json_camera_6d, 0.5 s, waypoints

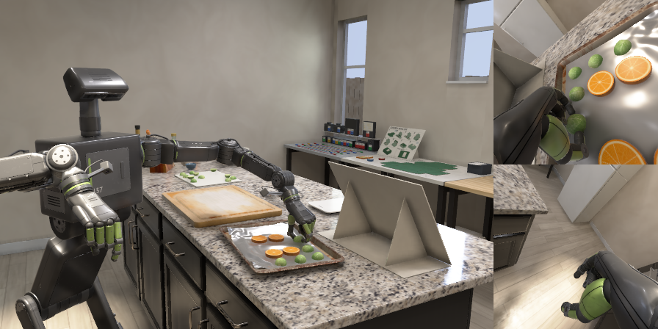R -315 195 952, -1 98 18, 83 10 -54, 30, tips 15 15 125, 15 78 125, 7 44 74, -9 41 66, -21 39 60. L 179 263 1461, 1 98 18, -59 -14 79, 18, tips 17 -23 107, 17 -68 108, 6 -43 66, -10 -41 59, -22 -41 54. Base. Camera 534, 0 -98 -18
{"right": {"position": [-0.315, 0.195, 0.952], "rotation": [0.551, -0.148, 0.822, 0.835, 0.104, -0.541], "gripper": 0.030, "thumb": [0.015, 0.015, 0.125], "index": [0.015, 0.078, 0.125], "middle": [0.007, 0.044, 0.074], "ring": [-0.009, 0.041, 0.066], "little": [-0.021, 0.039, 0.060]}, "left": {"position": [0.179, 0.263, 1.461], "rotation": [-0.806, 0.111, -0.581, -0.592, -0.141, 0.794], "gripper": 0.018, "thumb": [0.017, -0.023, 0.107], "index": [0.017, -0.068, 0.108], "middle": [0.006, -0.043, 0.066], "ring": [-0.010, -0.041, 0.059], "little": [-0.022, -0.041, 0.054]}, "base": [0.000, 0.000, 0.000]}

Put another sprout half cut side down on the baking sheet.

{"right": {"position": [-0.315, 0.195, 0.952], "rotation": [0.551, -0.148, 0.822, 0.835, 0.104, -0.541], "gripper": 0.030, "thumb": [0.016, 0.016, 0.125], "index": [0.015, 0.078, 0.125], "middle": [0.007, 0.044, 0.074], "ring": [-0.009, 0.041, 0.066], "little": [-0.021, 0.039, 0.059]}, "left": {"position": [0.179, 0.263, 1.461], "rotation": [-0.806, 0.112, -0.582, -0.592, -0.141, 0.793], "gripper": 0.028, "thumb": [0.016, -0.018, 0.106], "index": [0.016, -0.075, 0.107], "middle": [0.006, -0.043, 0.072], "ring": [-0.010, -0.039, 0.062], "little": [-0.022, -0.040, 0.058]}, "base": [0.000, 0.000, 0.000]}
